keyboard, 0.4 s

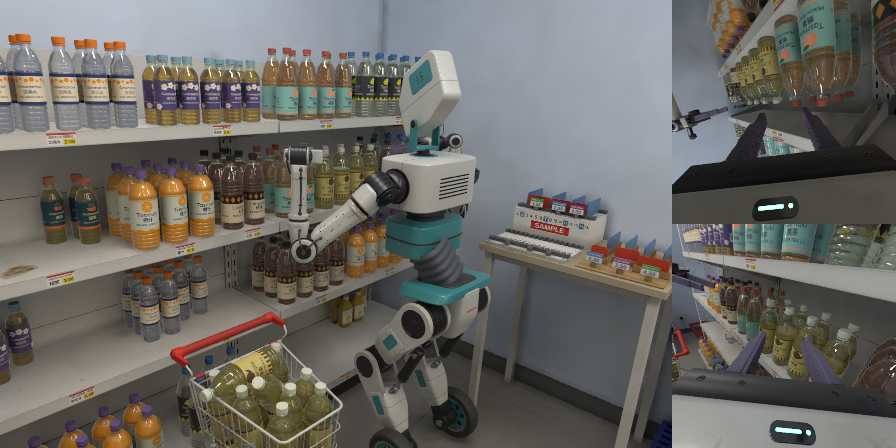R 261 270 2096, -98 18 2, 2 0 100, 66. L -93 265 1756, 6 18 98, -100 0 6, 66. Base. Camera 1423, 1 28 96, 100 -3 0

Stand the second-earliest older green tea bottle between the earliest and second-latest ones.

esc
